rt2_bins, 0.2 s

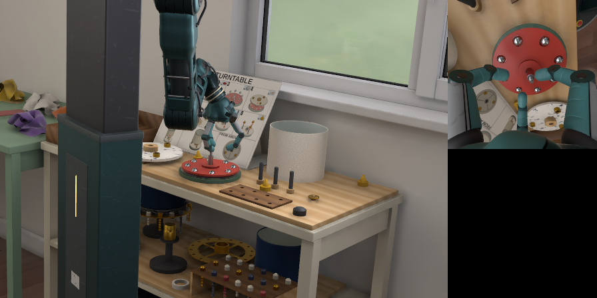R 393 243 876, 0 0 -100, -79 61 0, 48, tips 0 -33 138, 28 16 138, -28 16 138. Base. Camera -869 -1530 1449, 57 78 -25, 82 -57 6

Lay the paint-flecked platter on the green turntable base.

0 126 158 130 128 128 156 165 128 128 128 128 128 128 128 128 128 128 128 128
